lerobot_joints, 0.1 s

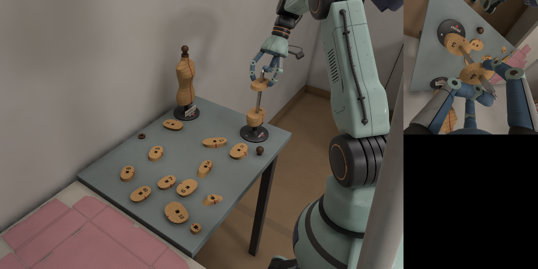R joints 57 32 80 26 88 -148, 321 -350 1042, 7 49 -87, 10 86 50, 49, tips 0 28 102, 31 16 148, -31 15 148. Torso joints 261. Base. Camera 37 634 1576, 37 -70 -61, -88 -48 1
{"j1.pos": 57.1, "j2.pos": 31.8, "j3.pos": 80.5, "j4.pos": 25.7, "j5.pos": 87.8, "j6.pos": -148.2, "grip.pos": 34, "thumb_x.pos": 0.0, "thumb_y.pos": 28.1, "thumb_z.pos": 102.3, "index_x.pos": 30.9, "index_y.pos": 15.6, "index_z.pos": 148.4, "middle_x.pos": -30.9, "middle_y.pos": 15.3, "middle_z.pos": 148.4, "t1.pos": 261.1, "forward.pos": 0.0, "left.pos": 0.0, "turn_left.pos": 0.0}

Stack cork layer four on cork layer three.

{"j1.pos": 56.5, "j2.pos": 34.2, "j3.pos": 83.2, "j4.pos": 26.0, "j5.pos": 82.7, "j6.pos": -149.9, "grip.pos": 24, "thumb_x.pos": 0.0, "thumb_y.pos": 28.1, "thumb_z.pos": 102.2, "index_x.pos": 24.1, "index_y.pos": 14.2, "index_z.pos": 146.9, "middle_x.pos": -24.7, "middle_y.pos": 14.2, "middle_z.pos": 147.6, "t1.pos": 261.1, "forward.pos": 0.0, "left.pos": 0.0, "turn_left.pos": 0.0}
